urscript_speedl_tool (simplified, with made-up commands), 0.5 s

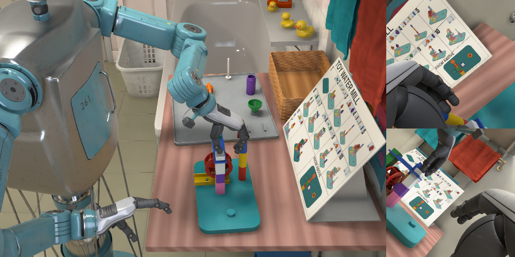R -138 832 755, 64 74 19, 71 -67 21, 96, tips 15 -12 123, 21 106 124, 4 106 125. L 66 757 941, 0 100 0, -100 0 -8, 30, tips 15 -24 125, 21 -69 125, 3 -69 125. Base. Camera 930, -2 59 81, 100 4 0

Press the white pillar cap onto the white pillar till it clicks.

right: speedl(in_tool([0.000, 0.000, 0.000, 0.00, 0.00, 0.00]), a=5)
right: rq_move(0)
right: set_thumb([0.000, 0.000, 0.000])
right: set_index([0.000, 0.000, 0.000])
right: set_middle([0.000, 0.000, 0.000])
left: speedl(in_tool([-0.004, -0.002, 0.031, -0.01, -0.03, 0.00]), a=5)
left: rq_move(177)
left: set_thumb([0.000, 0.000, 0.000])
left: set_index([0.000, 0.000, 0.000])
left: set_middle([0.002, 0.000, 0.000])
set_base([0.000, 0.000, 0.000])
